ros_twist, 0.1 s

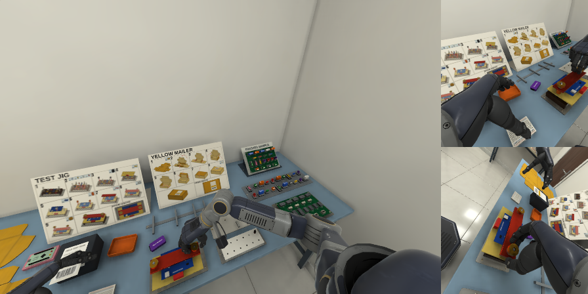R 407 -36 102, 0 -2 -100, 12 99 -2, 32, tips 15 23 125, 23 71 126, 7 70 125, -10 41 63, -22 40 57. L 412 303 147, 0 -56 -83, -94 29 -19, 96, tips 15 12 123, 21 -106 124, 4 -106 125, -13 -107 122, -28 -104 102. Base. Camera 117 -31 714, 80 -30 -53, -35 -94 0

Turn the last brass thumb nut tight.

right_twist: {linear: {x: 0.002, y: -0.002, z: 0.003}, angular: {x: 0.00, y: 0.01, z: 2.05}}
right_gripper: {position: 0.032}
right_thumb: {thumb_x: 0.000, thumb_y: 0.000, thumb_z: 0.000}
right_index: {index_x: 0.000, index_y: 0.000, index_z: 0.000}
right_middle: {middle_x: 0.000, middle_y: 0.000, middle_z: 0.000}
right_ring: {ring_x: 0.000, ring_y: -0.001, ring_z: 0.009}
right_little: {little_x: 0.009, little_y: -0.005, little_z: 0.019}
left_twist: {linear: {x: 0.000, y: 0.000, z: 0.000}, angular: {x: 0.00, y: 0.00, z: 0.00}}
left_gripper: {position: 0.096}
left_thumb: {thumb_x: 0.000, thumb_y: 0.000, thumb_z: 0.000}
left_index: {index_x: 0.000, index_y: 0.000, index_z: 0.000}
left_middle: {middle_x: 0.000, middle_y: 0.000, middle_z: 0.000}
left_ring: {ring_x: 0.000, ring_y: 0.000, ring_z: 0.000}
left_little: {little_x: 0.000, little_y: 0.000, little_z: 0.000}
cmd_vel: {linear: {x: 0.000, y: 0.000}, angular: {z: 0.00}}
